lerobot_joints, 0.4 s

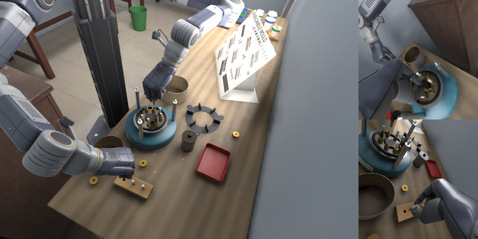R joints 38 71 -79 56 102 -74 -72, 576 -181 93, 0 0 -100, 12 99 0, 0, tips 15 37 124, 16 57 126, 6 44 69, -10 41 62, -22 40 55. L joints 42 78 -92 108 85 -55 -13, 402 23 149, 0 0 -100, -22 98 0, 0, tips 15 -38 124, 16 -57 126, 6 -44 71, -10 -41 62, -21 -39 56. Torso joints 588. Base. Camera 847 -221 649, -48 41 -77, 55 83 10
{"right_j1.pos": 37.8, "right_j2.pos": 70.5, "right_j3.pos": -78.7, "right_j4.pos": 56.0, "right_j5.pos": 102.4, "right_j6.pos": -74.1, "right_j7.pos": -71.9, "right_grip.pos": 0, "right_thumb_x.pos": 15.3, "right_thumb_y.pos": 36.9, "right_thumb_z.pos": 124.3, "right_index_x.pos": 16.4, "right_index_y.pos": 56.5, "right_index_z.pos": 125.7, "right_middle_x.pos": 6.3, "right_middle_y.pos": 43.8, "right_middle_z.pos": 69.2, "right_ring_x.pos": -9.8, "right_ring_y.pos": 40.9, "right_ring_z.pos": 61.8, "right_little_x.pos": -21.5, "right_little_y.pos": 39.6, "right_little_z.pos": 55.5, "left_j1.pos": 41.5, "left_j2.pos": 77.7, "left_j3.pos": -92.5, "left_j4.pos": 107.9, "left_j5.pos": 85.1, "left_j6.pos": -55.1, "left_j7.pos": -13.3, "left_grip.pos": 0, "left_thumb_x.pos": 14.8, "left_thumb_y.pos": -37.9, "left_thumb_z.pos": 124.1, "left_index_x.pos": 15.8, "left_index_y.pos": -57.2, "left_index_z.pos": 125.9, "left_middle_x.pos": 6.2, "left_middle_y.pos": -44.0, "left_middle_z.pos": 70.5, "left_ring_x.pos": -9.9, "left_ring_y.pos": -41.0, "left_ring_z.pos": 62.2, "left_little_x.pos": -21.2, "left_little_y.pos": -39.2, "left_little_z.pos": 56.3, "t1.pos": 588.2, "forward.pos": 0.0, "left.pos": 0.0, "turn_left.pos": 0.0}

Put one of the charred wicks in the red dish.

{"right_j1.pos": 36.8, "right_j2.pos": 78.7, "right_j3.pos": -73.3, "right_j4.pos": 61.2, "right_j5.pos": 106.0, "right_j6.pos": -84.4, "right_j7.pos": -68.0, "right_grip.pos": 0, "right_thumb_x.pos": 15.7, "right_thumb_y.pos": 40.2, "right_thumb_z.pos": 123.4, "right_index_x.pos": 16.9, "right_index_y.pos": 53.1, "right_index_z.pos": 124.7, "right_middle_x.pos": 6.3, "right_middle_y.pos": 43.7, "right_middle_z.pos": 69.8, "right_ring_x.pos": -9.8, "right_ring_y.pos": 41.0, "right_ring_z.pos": 62.3, "right_little_x.pos": -21.3, "right_little_y.pos": 39.6, "right_little_z.pos": 55.3, "left_j1.pos": 40.9, "left_j2.pos": 81.4, "left_j3.pos": -86.4, "left_j4.pos": 100.9, "left_j5.pos": 90.7, "left_j6.pos": -58.8, "left_j7.pos": -14.0, "left_grip.pos": 0, "left_thumb_x.pos": 15.3, "left_thumb_y.pos": -41.3, "left_thumb_z.pos": 123.6, "left_index_x.pos": 16.4, "left_index_y.pos": -53.9, "left_index_z.pos": 125.0, "left_middle_x.pos": 6.2, "left_middle_y.pos": -43.9, "left_middle_z.pos": 70.3, "left_ring_x.pos": -10.0, "left_ring_y.pos": -41.2, "left_ring_z.pos": 62.2, "left_little_x.pos": -21.0, "left_little_y.pos": -39.2, "left_little_z.pos": 56.2, "t1.pos": 587.3, "forward.pos": -0.2, "left.pos": 0.0, "turn_left.pos": 0.0}
